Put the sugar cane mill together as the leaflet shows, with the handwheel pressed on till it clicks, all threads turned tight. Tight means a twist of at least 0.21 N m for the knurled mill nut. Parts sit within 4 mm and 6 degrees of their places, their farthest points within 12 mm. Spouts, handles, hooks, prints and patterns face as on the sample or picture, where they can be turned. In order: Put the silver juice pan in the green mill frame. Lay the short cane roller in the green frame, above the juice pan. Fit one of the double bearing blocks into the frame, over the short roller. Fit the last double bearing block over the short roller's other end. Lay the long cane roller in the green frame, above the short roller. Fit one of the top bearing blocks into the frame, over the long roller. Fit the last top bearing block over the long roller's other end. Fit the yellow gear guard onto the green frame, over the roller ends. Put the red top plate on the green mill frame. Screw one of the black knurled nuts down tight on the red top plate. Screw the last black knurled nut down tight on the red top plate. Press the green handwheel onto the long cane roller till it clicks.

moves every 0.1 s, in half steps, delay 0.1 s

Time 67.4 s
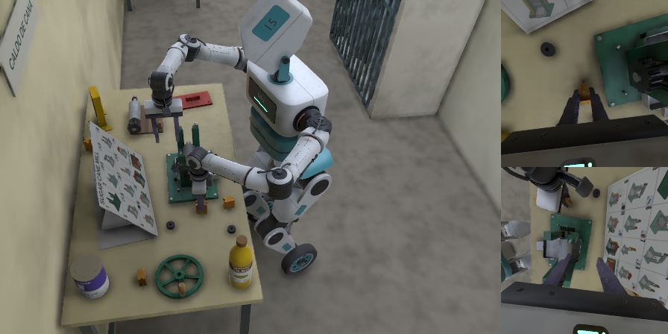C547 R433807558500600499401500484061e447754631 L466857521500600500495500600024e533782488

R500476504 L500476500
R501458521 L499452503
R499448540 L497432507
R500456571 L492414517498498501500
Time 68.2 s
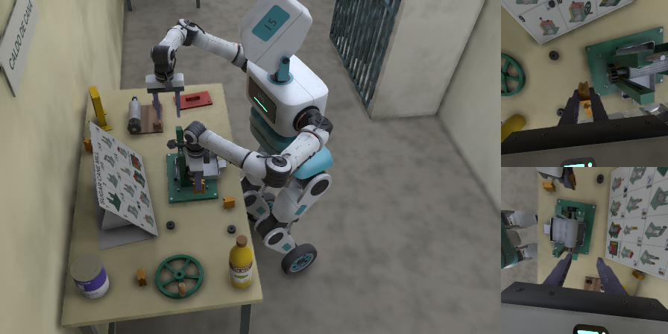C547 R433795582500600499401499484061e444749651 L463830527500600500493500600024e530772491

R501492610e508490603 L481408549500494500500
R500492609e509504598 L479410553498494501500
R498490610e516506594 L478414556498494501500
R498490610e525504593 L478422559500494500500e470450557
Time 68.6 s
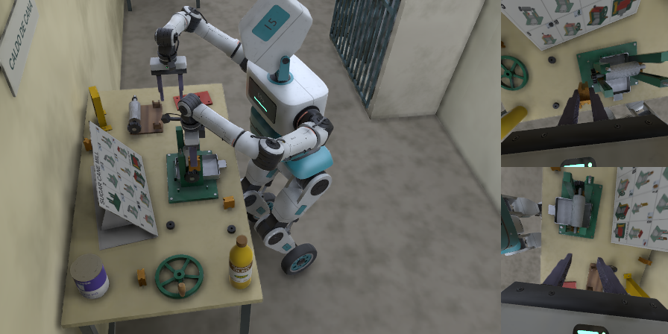C547 R433793606500600499401499484061e445748674 L459811539500600500489500599024e523761500

R500490609e528510589 L477428562500494500500e477440562
R501492608e532514584 L481448552500494500500e484452553
R499496604e532520577 L486470537e487476536
R500510587 L493494519501498502500e492496514
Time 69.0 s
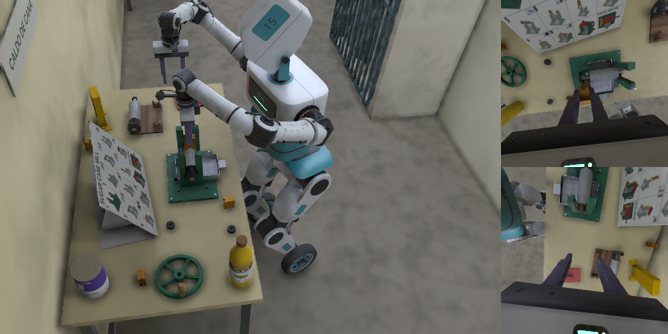C547 R433791630500600499401500484061e452751695 L455798551501600500484500599024e517750513

R500526564504500500500 L496508505e500504500
R499530536 L499512498
R500526512 L501510497
R501516502500500500500
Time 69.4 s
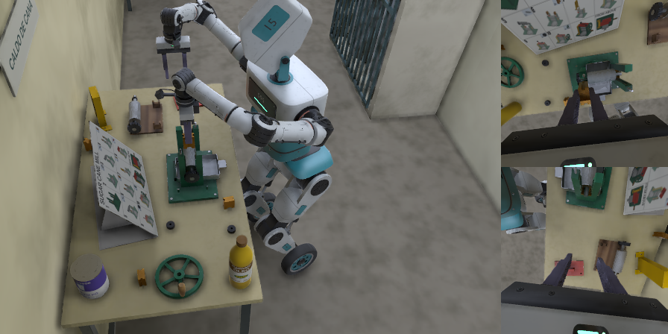C547 R433796641500600500401500484061e456758706 L454799552500600500484500599024e516750514

L500500500
hold
hold
hold
L501506502
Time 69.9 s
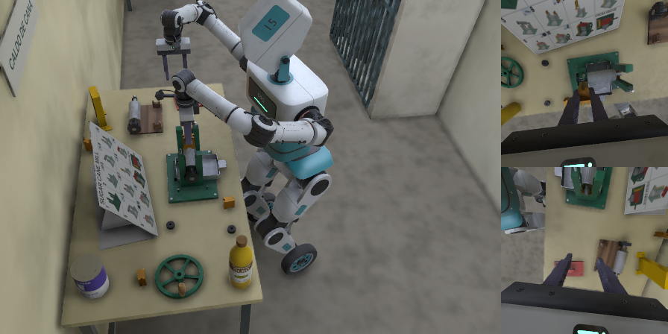C547 R433797641500600500401500484061e456759707 L454800552500600500484500599024e516751514

L501518502499500498500
L500530500
L501538502
L501532502
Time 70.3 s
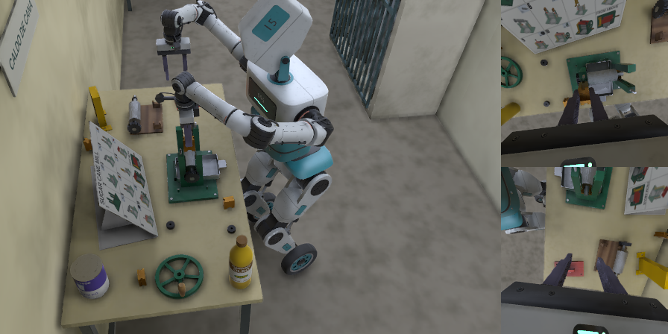C547 R433797641500600500401500484061e456759707 L454804552501600500484501599024e516752514

L500520500
L500512500
L500510500
L500508500
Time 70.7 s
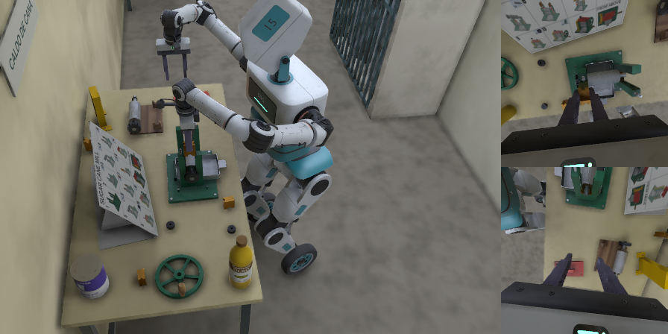C547 R433797641500600500401500484061e456759707 L454810552501600500484500599024e515755512

L500508500
hold
hold
hold
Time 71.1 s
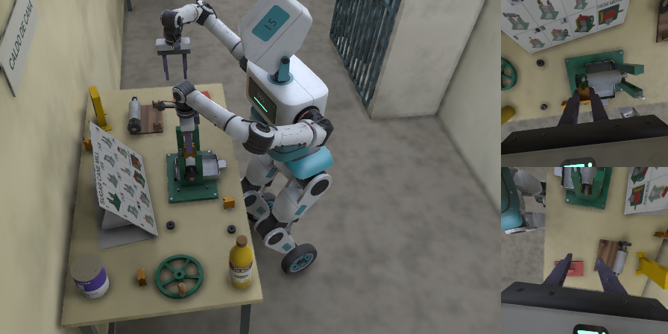C547 R433797641500600500401500484061e456759707 L454812552501600500484500599024e515756511

hold
hold
L503496501
hold
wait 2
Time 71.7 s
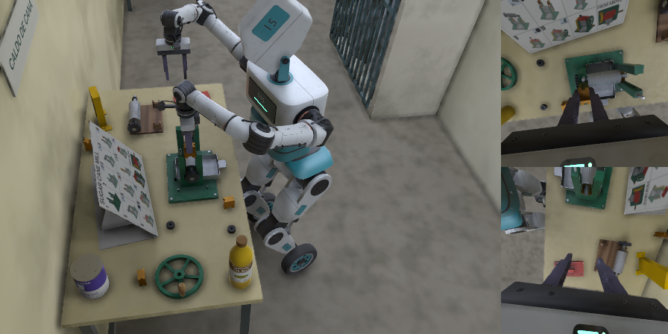C547 R433797641500600500401500484061e456759707 L454812552500600500484500599024e515756511

L501508502
L501522502
L500542500
L502556499
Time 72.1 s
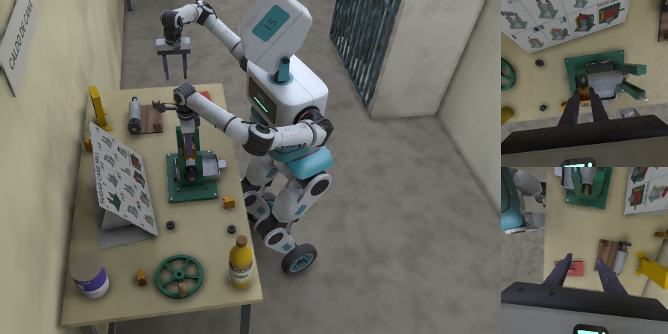C547 R433797641500600500401500484061e456759707 L454815552500600499484501599024e515757511

L503564501
L501562502
L501554502
L501540502
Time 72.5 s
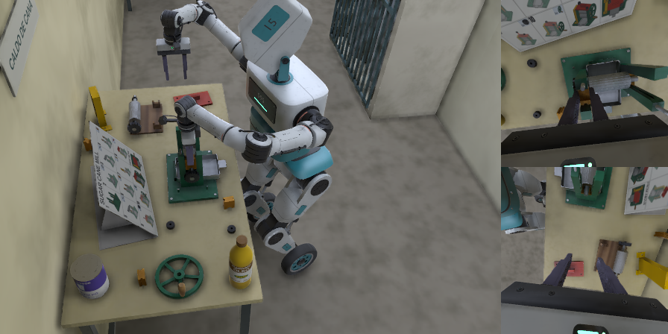C547 R433797641500600500401500484061e456759707 L454829552501600500484501599024e514763508

L501524502
L501514502
hold
hold
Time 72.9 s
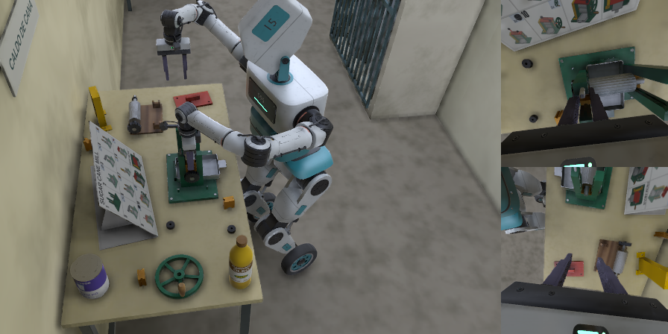C547 R433797641500600500401500484061e456759707 L454835552500600500484500599024e514766508

hold
L501502502500500500510
L501502502500500500509
hold
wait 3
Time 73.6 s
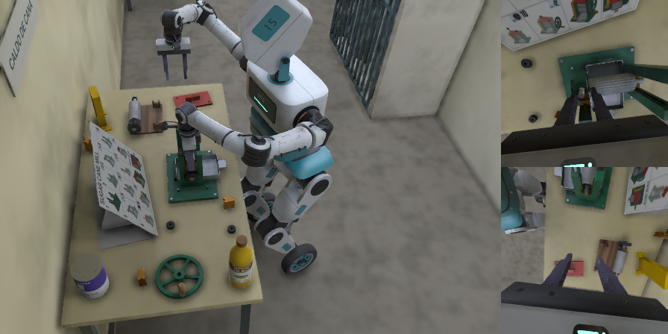C547 R433797641500600500401500484061e456759707 L454835553500600500484500599033e514767507

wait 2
L501490497
L501478497
L500460500
L498444501
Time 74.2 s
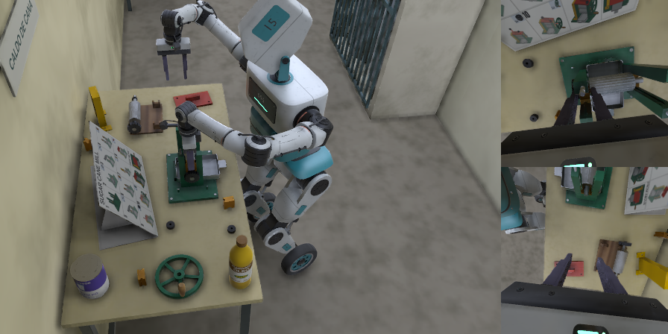C547 R433797641500600500401500484061e456759707 L454833552500600500484500599033e514766507

L500426500
L500416500
L501422502
L501436502
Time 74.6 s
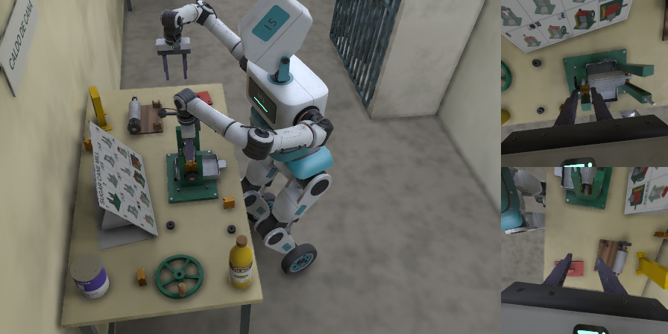C547 R433797641500600500401500484061e456759707 L454817552500600500484500599033e515759510

L500456500
L500472500
L500488500
hold
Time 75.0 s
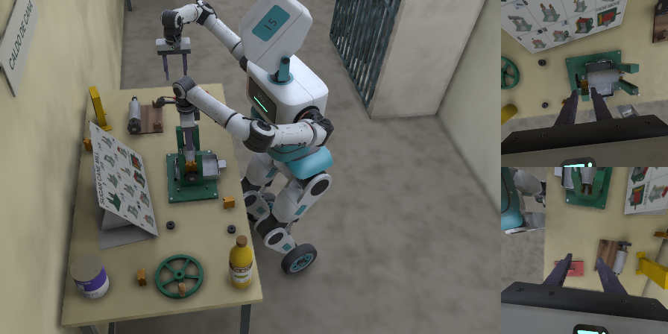C547 R433797641500600500401500484061e456759707 L454807553500600500484500599033e515754512

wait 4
L499502498
hold
hold
hold
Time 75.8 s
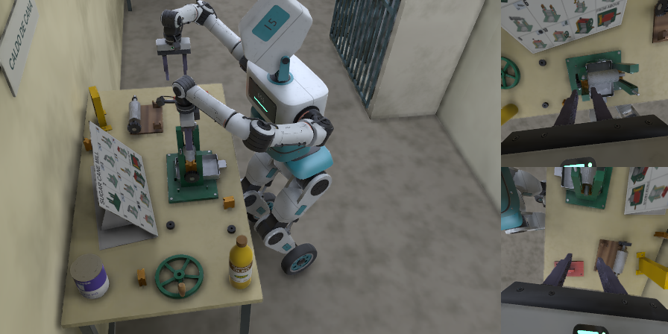C547 R433797641500600500401500484061e456759707 L454807552500600500484500599033e515754512

B500500502
B500500507
B500500515
B500500524
R499500498 B500500533
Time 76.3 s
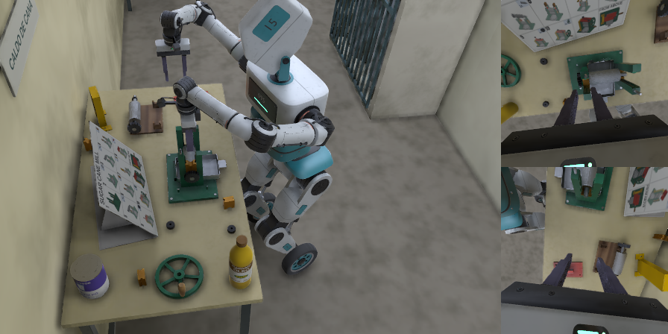C547 R433797639500600500402500481061e454759705 L455807550500600500482500598033e518754512

L502500499 B500500540
B500500547
B500500553
B500500559
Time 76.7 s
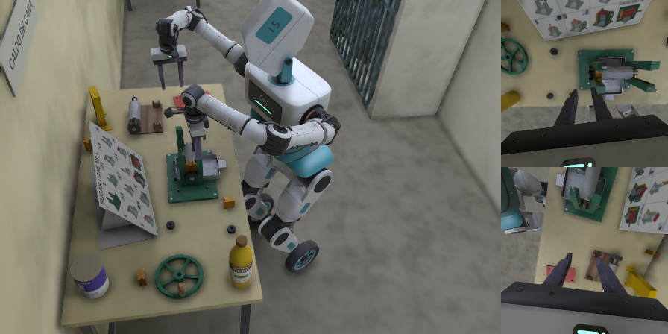C547 R430797624500600500405500470061e444759692 L464807539500600500470500595033e530754508

R501500497 L502500499 B500500565
B500500570
B500500574
B500500577
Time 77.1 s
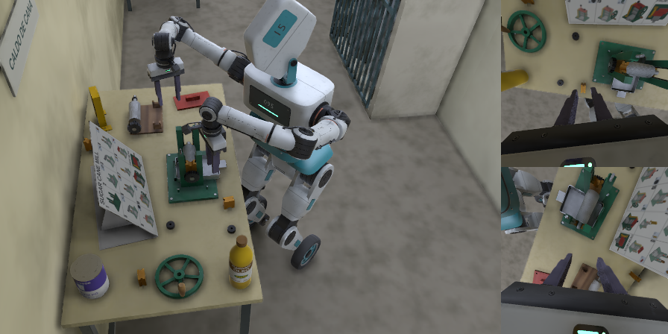C547 R431797600500600500412500452061e430759669 L480807523500600500452500588033e552754506

B500500579
B500500580
B500500581
B500500582
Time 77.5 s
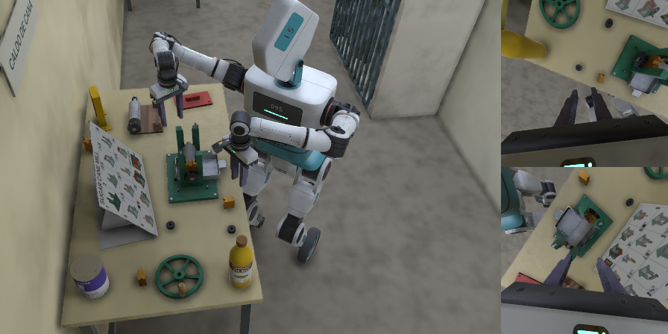C547 R438797571500600500426500432061e421759638 L504807509500600500432500574033e578754509

L502500499 B500500581
B500500578
L500500500 B500500575
B500500572
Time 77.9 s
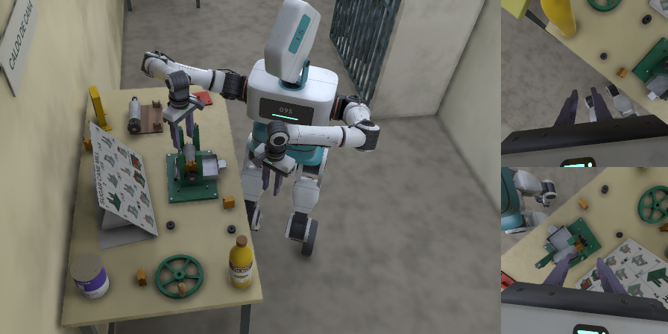C547 R452797544500600500445500416061e419759605 L532807500500600500416500555033e603754518

B500500569
B500500564
B500500557
B500500551
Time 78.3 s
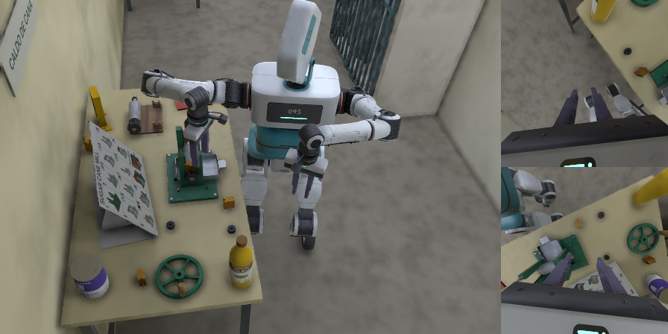C547 R469797525500600500464500407061e424759577 L556807498500600500407500536033e622754531

R498500501 L497500499 B500500544
B500500537
B500500529
B500500522
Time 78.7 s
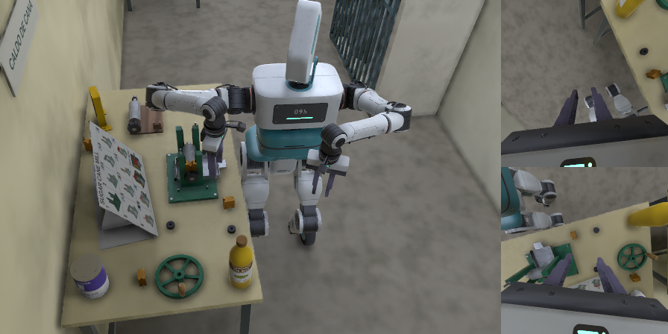C547 R482797514500600500478500403061e430759560 L572807500500600500403500523033e633754541

R498500501 B500500513
L498500501 B499500505
B492500500
B479500500
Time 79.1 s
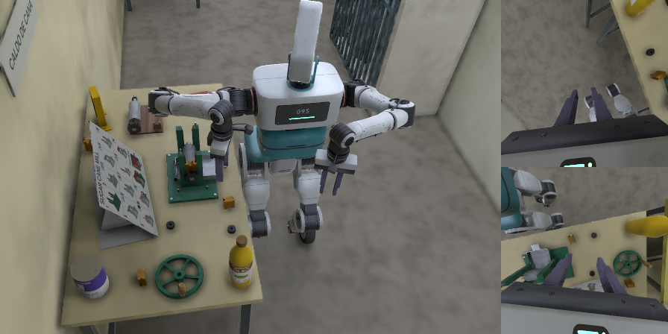C547 R487797511500600500482500402061e432759555 L577807501500600500402500518033e636754545

B465500500
R499496506 B453500500
B445500499
B442500499
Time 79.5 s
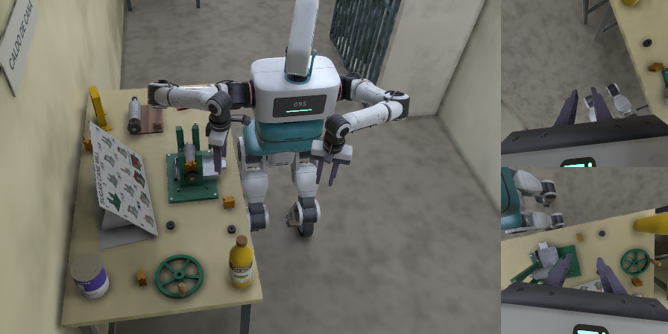C547 R484797525500600500482500402061e430759568 L575807514500600501402500518033e633754559

B442500500
B446500500
B455500500
B466500500
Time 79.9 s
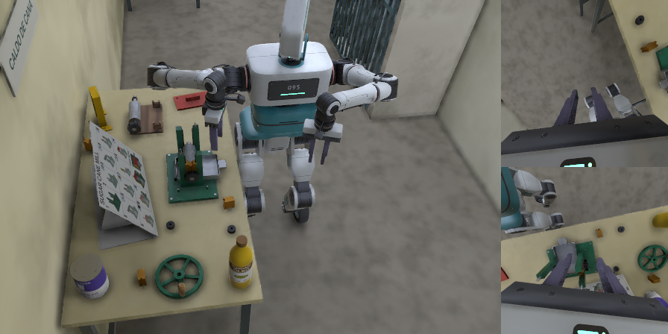C547 R479797550500600500482500402061e426759594 L570807540500600500402500518033e629754583

L500502496 B480500500
B493500498
B501500488
B502500472
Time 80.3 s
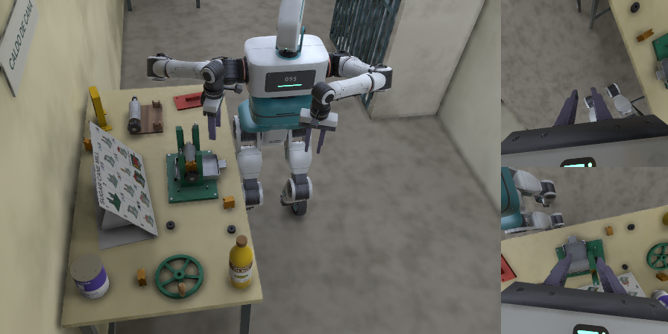C547 R478797561500600500482500402061e424759604 L568806550500600500402500519033e627754593

R497500502 B500500456
L497498502 B499500444
B499500436
B500500434
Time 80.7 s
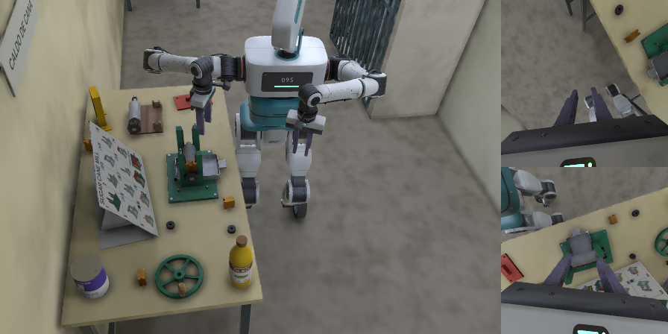C547 R465797569500600500470500405061e417759619 L554807547500600500405500530033e618754583

B500500437
L500500500 B500500445
B499500457
B500500473
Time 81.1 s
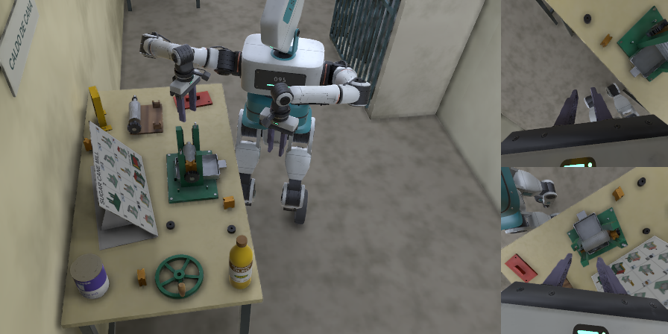C547 R449797586500600500452500412061e411759644 L532807547501600500412501548033e601754571

R502500499
R502500496 L503500498
hold
hold
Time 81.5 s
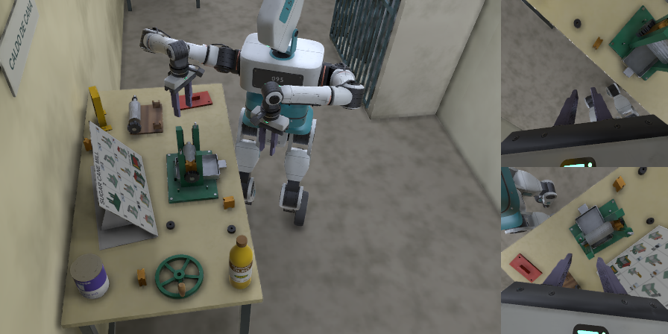C547 R446797590500600500448500415061e411759650 L527807548501600500415501552033e597754568

hold
hold
hold
R497490499
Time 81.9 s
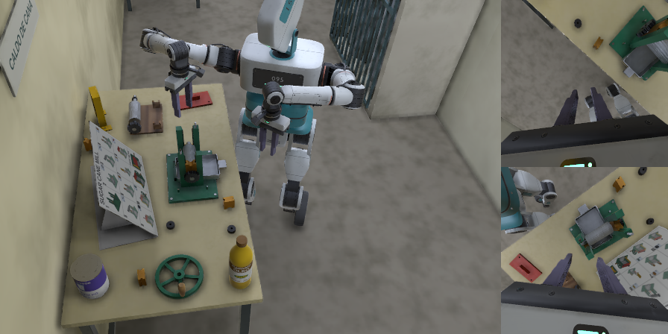C547 R446797590500600500448500414061e411759649 L527807548500600500415500552033e597754568

R489484502500498500493
R467490504501494502500
R440502507499492503500
R418514509499488503500e487526532
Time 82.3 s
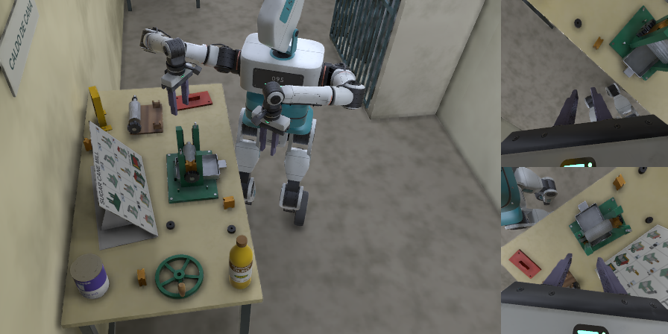C547 R441795590499600500451500413061e411759650 L527807548500600500415500552033e597754568

R405522510500486504493e488522538
R399526509500484504500e490522537
R398528510500484504497e491524531
R398528510501484506500e493526526
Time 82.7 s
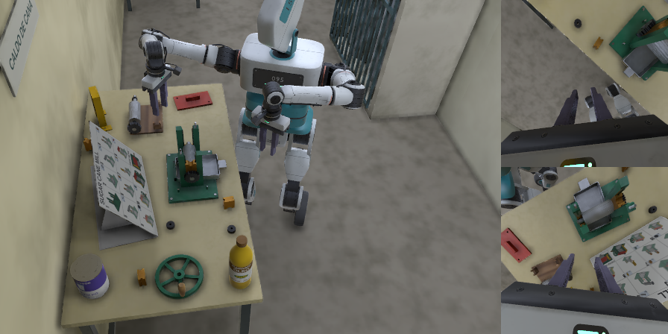C547 R420800592498600500461499408047e408765658 L527807548500600500415500552033e597754568

R398528510500486507500e493526519
R399532509500486507500e493526516
R400536511500484504500e495524515
R402538509500484504500
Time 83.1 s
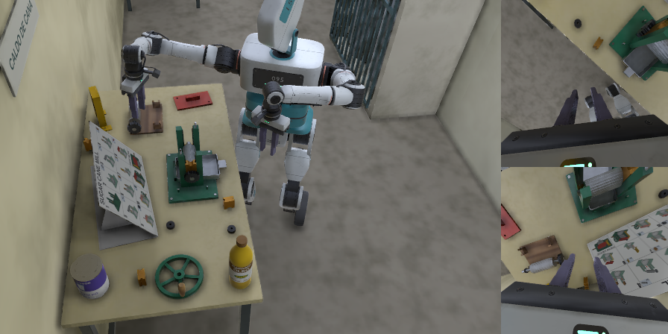C547 R398806595495600500471498404047e406770662 L527806548500600500415500552033e597754568

R402540509500486507500
R404542508501486506500
R404544508501486506500
R404546508501486506500
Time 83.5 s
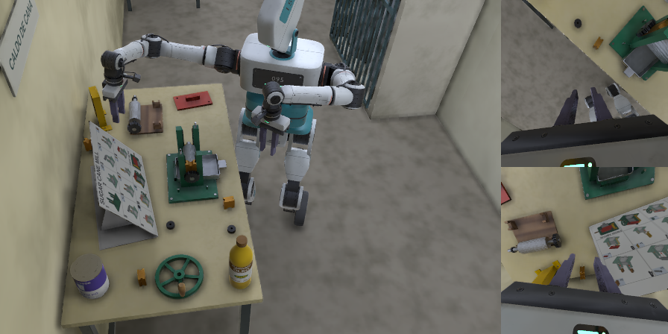C547 R377815597492600500482499402047e406774664 L527807548500600500415500552033e597754568

R405548507501486506500
R405548507500486507500
R405548507500486507500
R407550506501486506500
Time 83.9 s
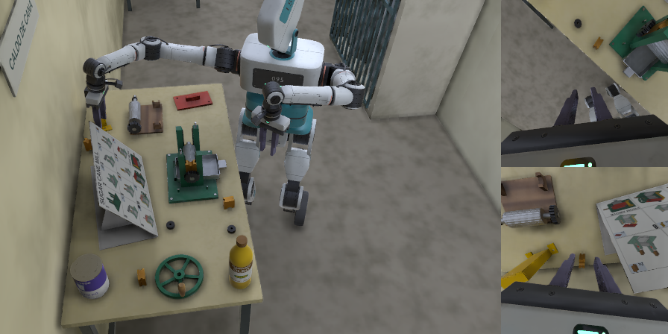C547 R356826600489599500493499400047e406775661 L527807548500600500415500552033e597754568

R413554505501486506500
R436558503500490504500
R461558501499494503500
R482546497
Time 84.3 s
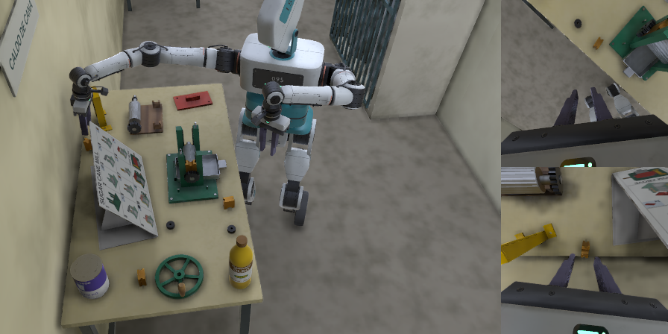C547 R341838601487599500502500400047e406775651 L527807548500600500415500552033e597754568

R493530497
R499514498499500503500
hold
hold
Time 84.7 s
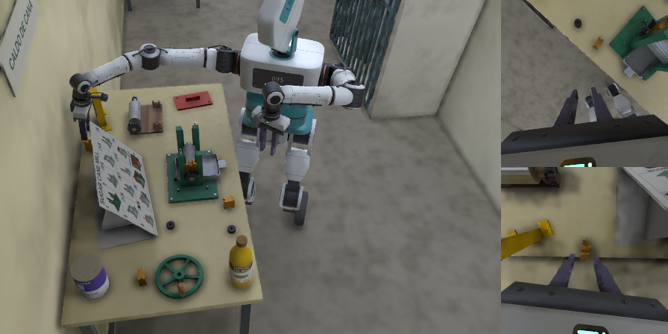C547 R339844601486599500502500400047e406778649 L527807548500600500415500552033e597754568

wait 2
R500508500
R499518498
R499528498
R501536497
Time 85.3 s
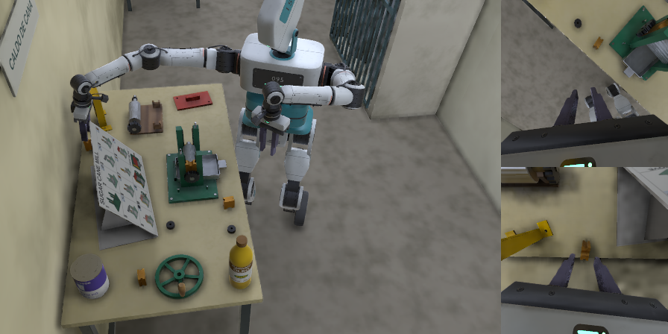C547 R339846601486599500502500400047e406778649 L527807548500600500415500552033e597754568

R500538500
R500534500
R500526500
R500520500
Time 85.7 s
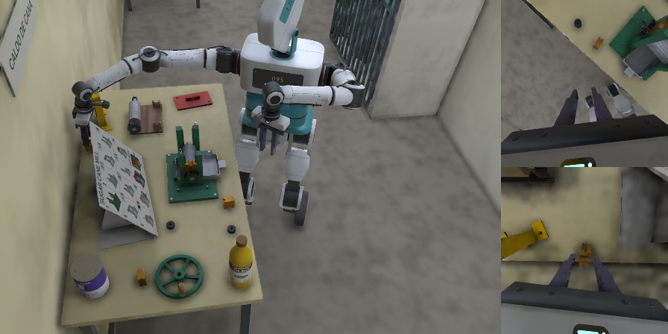C547 R339853601486599500502500400047e406781649 L527807548500600500415500552033e597754568

hold
hold
R500500500
R500500500500500500495
